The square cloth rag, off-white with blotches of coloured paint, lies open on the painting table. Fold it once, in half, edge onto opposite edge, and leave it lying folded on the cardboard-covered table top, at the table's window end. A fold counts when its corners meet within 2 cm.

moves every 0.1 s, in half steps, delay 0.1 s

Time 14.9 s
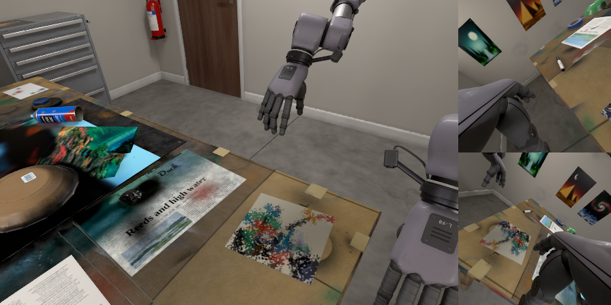C536 R533594414500600500438500421096t515488623i526605624m505606625r484606622l460602603e594529498 L554606307500600500562500578096t515512623i526395624m505394625r484394622l460398603e640518346

hold
B499498500
B496492502
B491484503
B486475505
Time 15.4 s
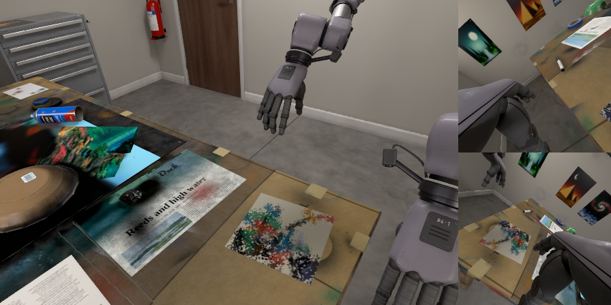C536 R532594416500600500439500421096t515488623i526605624m505606625r484606622l460602603e592529501 L553606310500600500562500579096t515512623i526395624m505394625r484394622l460398603e639518349

B483467506
B479459508
B476454509
B473448510
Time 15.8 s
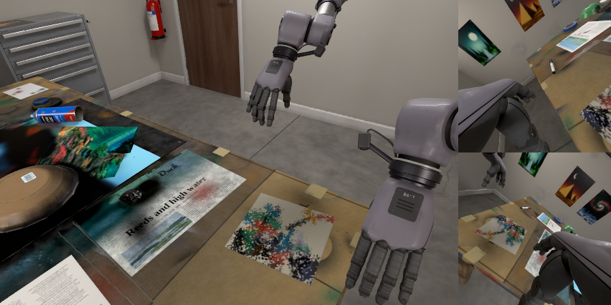C536 R525594430500600500440500420096t515488623i526605624m505606625r484606622l460602603e583529516 L548606324500600500560500580096t515512623i526395624m505394625r484394622l460398603e633518365

B470444511
B468439512
B467437513
B467437512
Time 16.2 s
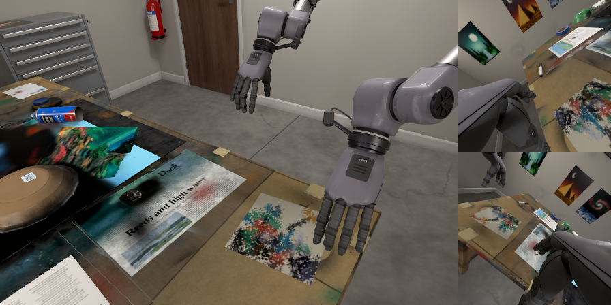C536 R513594451500600500443500418096t515488623i526605624m505606625r484606622l460602603e568529539 L540606346500600500557500582096t515512623i526395624m505394625r484394622l460398603e623518390

B467436512
B468438512
B468439512
B470444511
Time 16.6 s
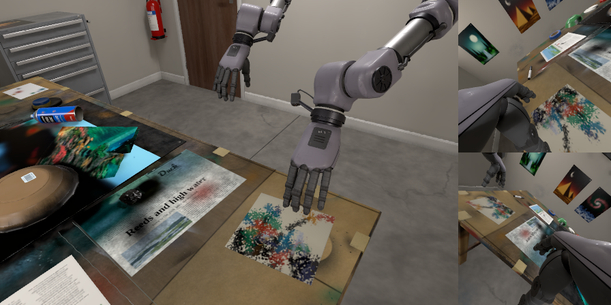C536 R499594473500600500446500416096t515488623i526605624m505606625r484606622l460602603e551529563 L529606369500600500554500584096t515512623i526395624m505394625r484394622l460398603e611518416

B472447511
B475453510
B478458508
B482466506
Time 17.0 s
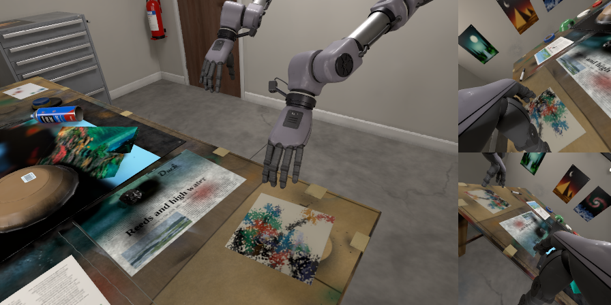C536 R488594489500600500448500414096t515488623i526605624m505606625r484606622l460602603e538529580 L522606386500600500552500586096t515512623i526395624m505394625r484394622l460398603e602518435

B486473505
B490482504
B495490502
hold
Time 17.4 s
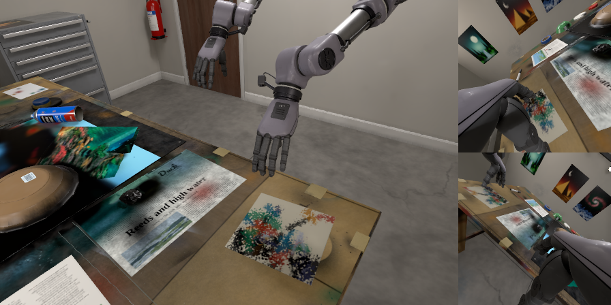C536 R483594496500600500449500414096t515488623i526605624m505606625r484606622l460602603e532529588 L518606393500600500551500586096t515512623i526395624m505394625r484394622l460398603e598518443

hold
hold
hold
hold
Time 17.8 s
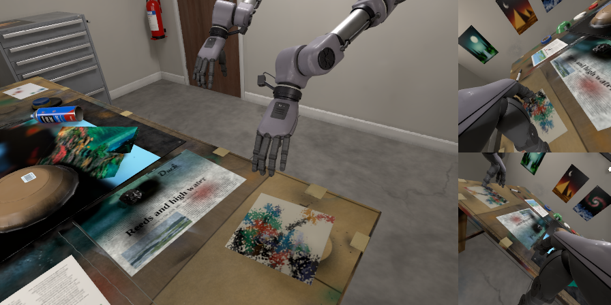C536 R483594495500600500449500414096t515488623i526605624m505606625r484606622l460602603e532529588 L518606393500600500551500586096t515512623i526395624m505394625r484394622l460398603e598518443

hold
R500496480t500502501i500499501m500498500r500498500l500499501 L502496481494496504500t500499501i500501501m500502500r500502500l500501501
R502494457t500505501i500495501m500495500r500495500l501496502 L505490460485492509500t500495501i500505501m500505500r500505500l501504502
R504490434t500508501i499492501m500492500r501492500l501494503 L509482436475490515500t500492501i499508501m500508500r501508500l501506503
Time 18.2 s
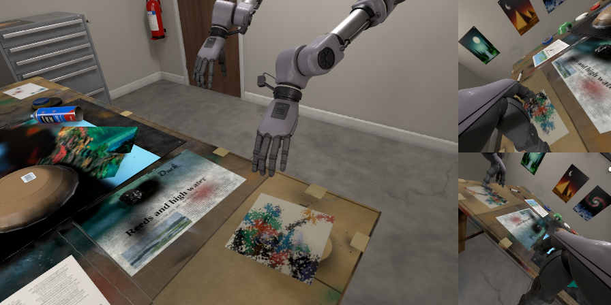C536 R483593491500600500449500414096t515490624i526602625m505604625r484604622l461600604e534533584 L518605389497600495548505587096t515510624i526398625m505396625r484396622l461400604e598519443

R506490426t500509501i499491500m500490500r501490500l501493503 L513476429472488518500t500490501i499509500m500510500r501510500l501507503
R505488421t500510500i500495499m500489500r501490500l501494503 L511470428471490520500t500490500i500505499m500511500r501510500l501506503
R505488417499500497500t500511500i500497498m500489500r501490500l501494503 L509464427470492522500t500490500i500503498m500511500r501511500l501506503
R506488419t500511500i500496499m500489500r501490500l501493502 L511460433469494523500t500489500i500504499m500511500r501511500l501507502
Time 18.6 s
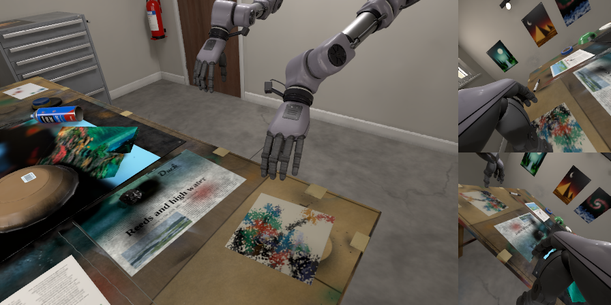C536 R484591475501600500449500414073t515503624i525592626m505591625r485591622l462592608e540544565 L520599373484596475540529587074t515497624i525408626m505409625r485409622l462408608e602523444

R508486420t500511500i499493500m500489500r501489500l502491502 L511458437469498523500t500489500i499507500m500511500r501511500l502509502
R510488421t500511500i499490500m500489500r501489500l502491501 L511454441471502524500t500489500i499510500m500511500r501510500l502509501
R508488420t500509500i499489500m500495500r500495500l502491500 L510448445471504524500t500491500i499511500m500505500r500505500l502509500
R509488423t500502500i499490500m500495500r500495500l501496500 L508446453473508525500t500497500i499510500m500505500r500505500l501504500
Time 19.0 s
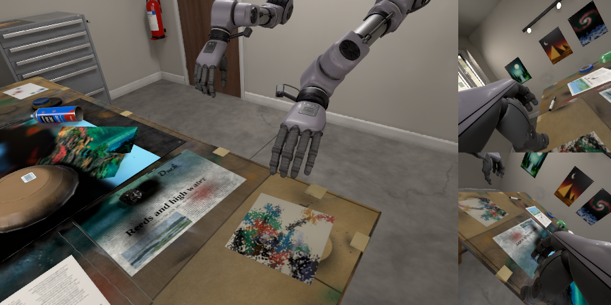C536 R486588459502600499449500414049t515516625i524581626m505578625r486579622l465580610e545550544 L521589360468584456533553578049t515484624i524419626m505422625r486421622l465420610e606526444

R509488423498500499500t500502500i500496500l501497500 L505444460474514523500t500498500i500504500l501503500
R511488424t500499500m500499500l501497500 L503446469479520521500t500501500m500501500l501503500
R509488427t500505499i500497499m500499499 L500448480483524518500t500495499i500503499m500501499
R510490439t500501500i500498500m500499500l500501500 L501462487488522512500t500499500i500502500m500501500l500499500e507508503
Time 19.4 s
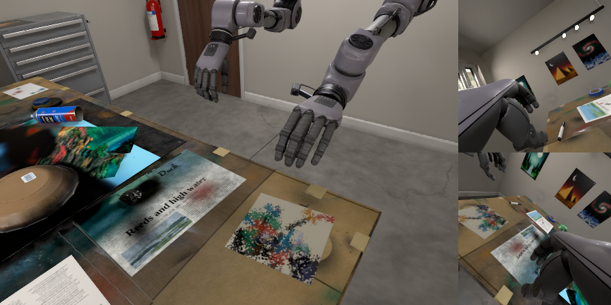C536 R488586442502600499449500414044t515518624i523576625m505576625r487576622l466576610e549550526 L521577353450570450533569564044t515482624i523424625m505424625r487424622l466424610e609529444

R508492453t500502500i500498500l500500499 L502478496495520506500t500498500i500502500l500501500e491500511
R505494465t500499500l500499500 L497482503501518503500t500501500e491500509
R506494463l500499500 L499484502502516501500l500501500e504502500
R509494451 L502486501503520497500
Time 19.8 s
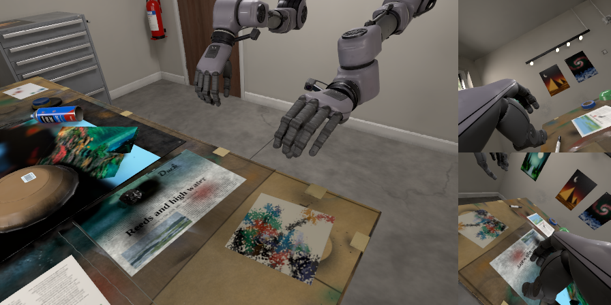C536 R490585435502600499449500414041t515519624i523575626m505575625r487576622l466576609e551549518 L521573353442568455538571558041t515481624i523425626m505425625r487424622l466424610e609529445

R512490435498498499500 L504492506510526493500
R513488424 L507500508517524486500
R514488425 L512506508521518479500
R517488424501500498500 L516512509524514476500
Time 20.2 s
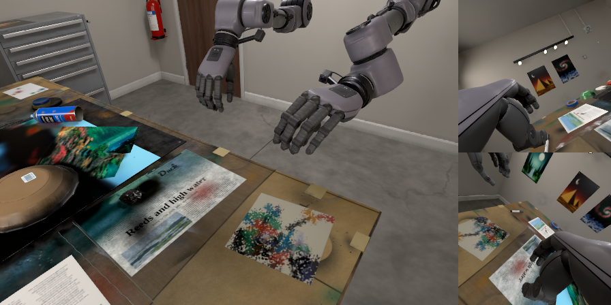C536 R492582419503600498450500413041t515518624i523575626m505575625r487576622l466576609e552545504 L522573355442577474555561557042t515482624i523425626m505425625r487424622l466424610e609529444

R517486424 L520514505525506474500
R517486424 L523514502526500472500
R517488429498500499500 L522512499524496471500
R517488429 L526510496522490471500
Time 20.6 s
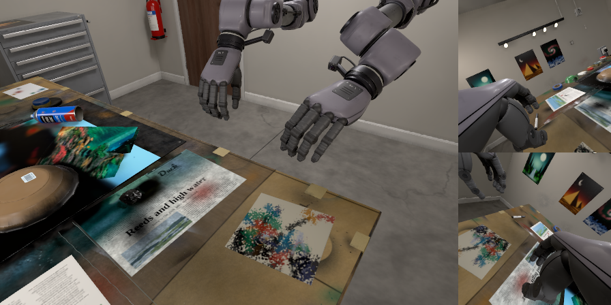C536 R496580403504600499450501413041t515518624i523575626m505575625r487576622l466576609e552538491 L528576356458590490566538565042t515482624i523425626m505425625r487424622l466424610e607526442

R519488425 L527506495520486470500
R520488428 L529504494517484473500
R523488427498500499500 L530498492515480472500
R522488429 L528494491512478473500
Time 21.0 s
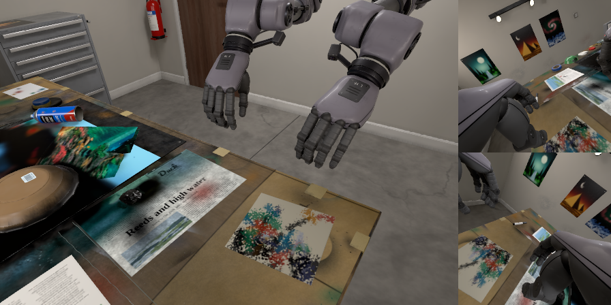C536 R500577388504600498450500413041t515518624i523575626m505575625r487576622l466576609e551530479 L535577355478598499562515577042t515482624i523425626m505425625r487424622l466424610e605523440

R521488430 L526490492510476474500
R518490442 L523490493508480477500
R514492456 L516492494506484483500
R507494475 L511494496502490490500
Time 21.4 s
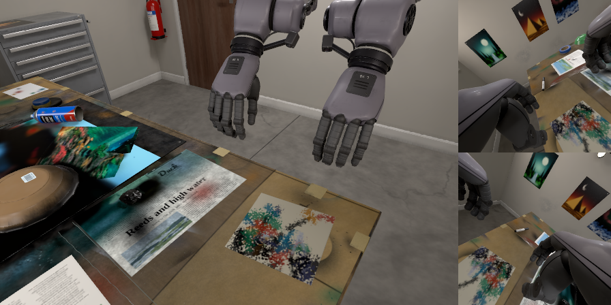C536 R504575375504600498450500413041t515518624i523575626m505575625r487576622l466576609e549520470 L540575354494600503551501586042t515482624i523425626m505425625r487424622l466424610e602519439

R502496490
hold
hold
hold
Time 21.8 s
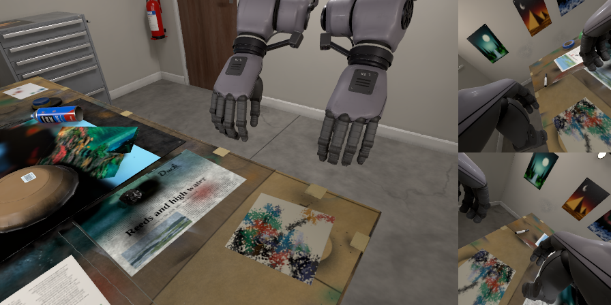C536 R504575374504600497450500413041t515518624i523575626m505575625r487576622l466576609e549518469 L541575353495600503550500587042t515482624i523425626m505425625r487424622l466424610e602519439

R500506500 L498504499
R500514500e500514500 L500512500e500514500
R500524500e500528500 L500524500e499528502
R499534502e500540500 L502536501e499540502
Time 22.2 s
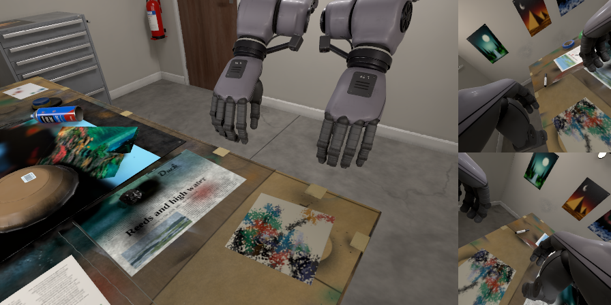C536 R504578374504600497450500413041t515518624i523575626m505575625r487576622l466576609e549521469 L541578353495600503550500587042t515482624i523425626m505425625r487424622l466424610e602521438

R500544500e500542500 L500544500e500542500
R500552500e498542499 L500552500e501542498
R500552500e498542499 L500552500e500542500
R500550500e497544501 L500550500e500544500
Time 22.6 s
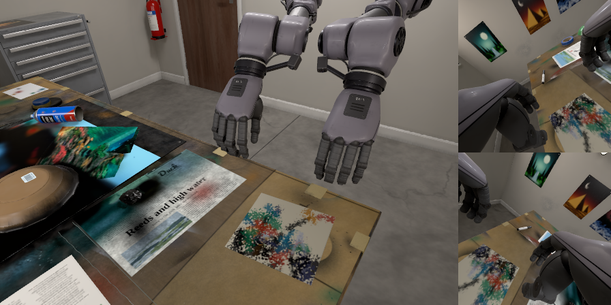C536 R504588374504600498450500413041t515518624i523575626m505575625r487576622l466576609e549530469 L541588354495600503550500587042t515482624i523425626m505425625r487424622l466424610e602530438

R500544500e500544500 L500542500e500542500
R500544500e500544500 L500544500e500542500
R500540500e500542500 L500540500e500542500
R500542500e500542500 L500542500e500542500
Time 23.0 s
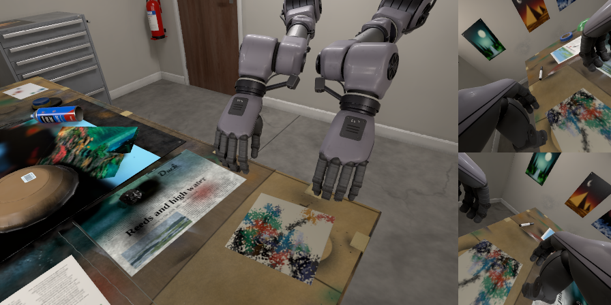C536 R504597374504600498450500413041t515518624i523575626m505575625r487576622l466576609e549539469 L541597354495600503550500587042t515482624i523425626m505425625r487424622l466424610e602539438

R500540500e500542500 L498540499e500542500
R500544500e500544500 L500544500e500544500
R500544500e500544500 L500544500e500544500
R500542500e500542500 L500544500e500544500
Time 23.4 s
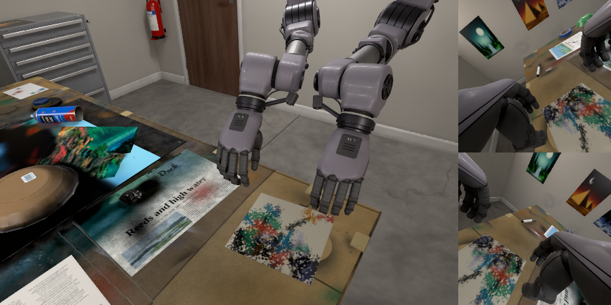C536 R504606374504600497450500413041t515518624i523575626m505575625r487576622l466576609e549548469 L540606354495600503550500587042t515482624i523425626m505425625r487424622l466424610e602548438

R500544500e500544500 L500544500e500544500
R500542500e500542500 L500540500e500542500
R500540500e500542500 L500538500e499542502
R500538500e500542500 L500538500e499542502
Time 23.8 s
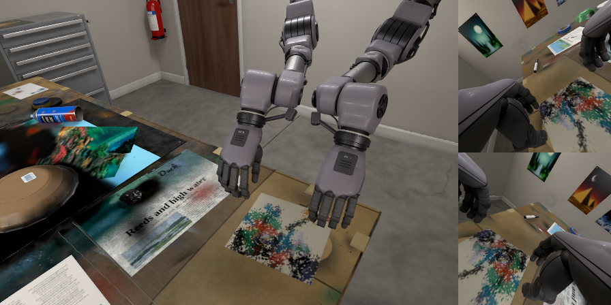C536 R504615374504600497450500413041t515518624i523575626m505575625r487576622l466576609e549557469 L540615353495600503550500587042t515482624i523425626m505425625r487424622l466424610e602557438

R500542500e500544500 L500542500e500542500
R500544500e500544500 L500544500e500544500
R500540500e500544500 L500540500e500544500
R500532500e502544501 L500532500e499544502
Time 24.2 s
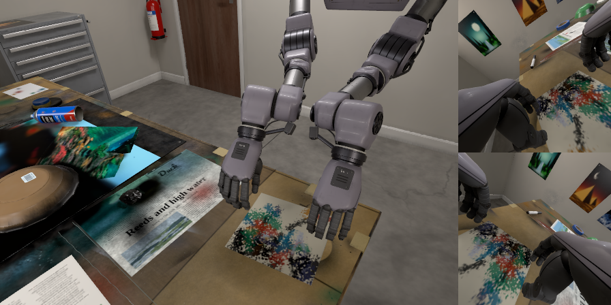C536 R504623374504600498450500413041t515518624i523575626m505575625r487576622l466576609e549564469 L540623354495600503550500587042t515482624i523425626m505425625r487424622l466424610e602564438

R500522500e502534501 L500522500e499534502
R500512500e500518500 L500512500e499518502
hold
hold
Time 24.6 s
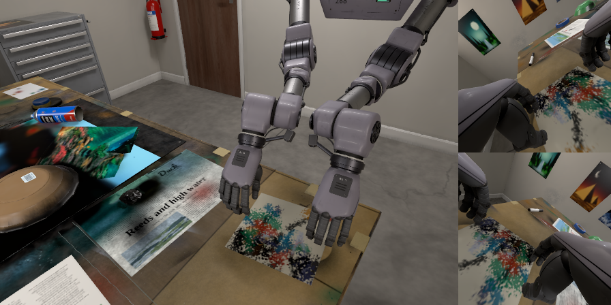C536 R504627374504600497450500413041t515518624i523575626m505575625r487576622l466576609e549571469 L540627353495600503550500587042t515482624i523425626m505425625r487424622l466424610e601571439

hold
hold
R499524493502502501500 L502524492497500497500
R499544488503502503500 L500546485496500494500
R498544490504502506500 L501546487496500494500
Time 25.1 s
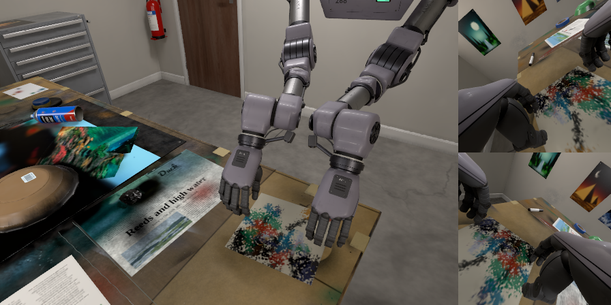C536 R504630373504600499450501414041t515518624i523575626m505575625r487576622l466576609e547568467 L541630353497600502550500587042t515482624i523425626m505425625r487424622l466424610e601568436

R500532496502500505500 L500532496496500494500
R502522501 L499522502
R501516503 L499514502
R500510500 L500512500
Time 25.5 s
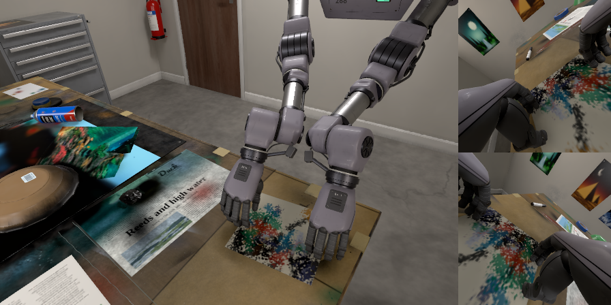C536 R504636373501600500449500414041t515518624i523575626m505575625r487576622l466576609e546564465 L541636351500600500550500586042t515482624i523425626m505425625r487424622l466424610e600565433

R500508500i500501500 L500508500
R502508501502500501500m500501500 L502508501i500499500m500499500
R503508503 Li500498500
Rt500501500
